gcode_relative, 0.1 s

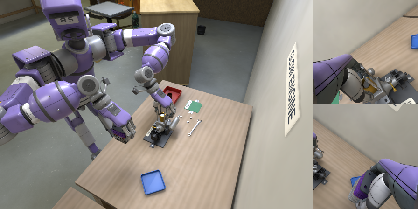R 484 -136 227, 0 0 -100, 98 17 0, 50, tips 16 13 124, 21 79 125, 4 79 126, -12 79 122. L 489 110 120, -1 0 -100, -98 -17 1, 41, tips 13 -22 126, 22 -72 127, 4 -84 125, -12 -85 122. Base. Camera 876 -425 796, -46 58 -68, 79 61 -1

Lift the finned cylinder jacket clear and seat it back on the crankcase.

T1 G91 G1 X0.0 Y0.0 Z0.0 A0.0 B0.0 C0.0 S35.4
T2 G91 G1 X0.0 Y-0.3 Z10.0 A0.0 B0.0 C0.0 S56.5
T2 M100 (index) -0.1 1.0 0.3
